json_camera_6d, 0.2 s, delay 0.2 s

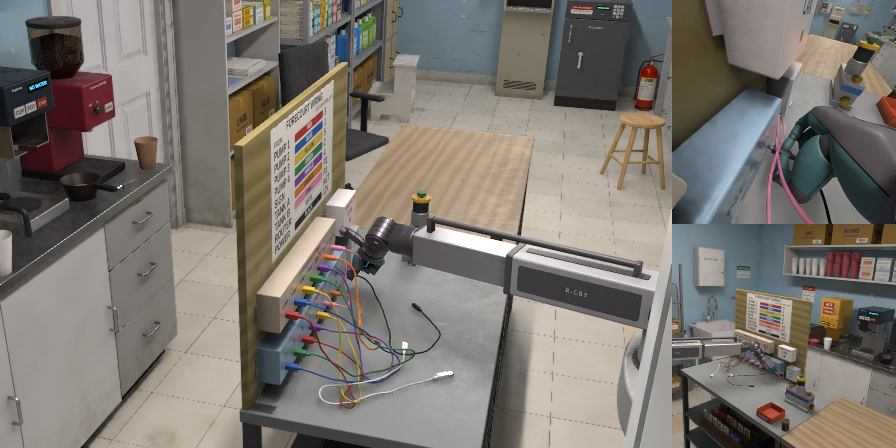R 38 140 2117, -46 79 42, 27 -32 91, 0, tips 17 37 105, 19 56 103, 7 33 70, -8 29 63, -17 31 56. Base. Camera 1028, 2 -92 -40
{"arm": {"position": [0.038, 0.140, 2.117], "rotation": [-0.847, -0.527, 0.068, 0.273, -0.322, 0.907], "gripper": 0.000, "thumb": [0.017, 0.037, 0.105], "index": [0.019, 0.056, 0.103], "middle": [0.007, 0.033, 0.070], "ring": [-0.008, 0.029, 0.063], "little": [-0.017, 0.031, 0.056]}, "base": [0.000, 0.000, 0.000]}

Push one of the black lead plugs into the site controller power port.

{"arm": {"position": [0.037, 0.140, 2.118], "rotation": [-0.847, -0.527, 0.068, 0.272, -0.322, 0.907], "gripper": 0.000, "thumb": [0.020, 0.054, 0.093], "index": [0.023, 0.041, 0.092], "middle": [0.007, 0.033, 0.069], "ring": [-0.008, 0.029, 0.063], "little": [-0.017, 0.031, 0.056]}, "base": [0.000, 0.000, 0.000]}
